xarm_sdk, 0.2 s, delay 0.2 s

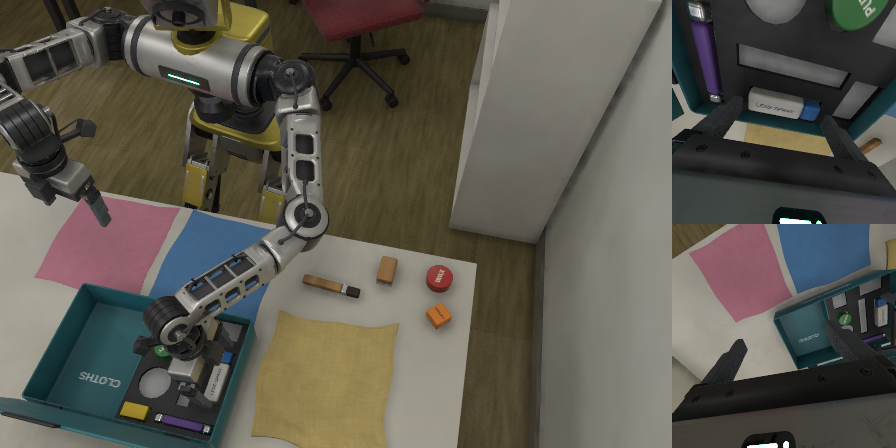R 458 -16 310, 0 0 -100, 0 100 0, 110. L 567 287 91, -4 20 -98, -98 -17 0, 109. Base. Camera 833 647 1132, -52 -22 -82, -39 92 0
right.set_servo_cartesian([457.7, -15.8, 310.1, -180.0, 0.0, 180.0])
right.set_gripper_position(850)
left.set_servo_cartesian([567.4, 287.3, 91.3, 179.8, 12.0, -80.0])
left.set_gripper_position(844)
base.move(0.0, 0.0, 0.0)

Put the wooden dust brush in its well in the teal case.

right.set_servo_cartesian([458.0, -15.9, 310.1, -180.0, 0.0, 180.0])
left.set_servo_cartesian([551.0, 293.8, 144.6, 180.1, 11.1, -80.2])
base.move(-0.1, -0.1, 0.0)
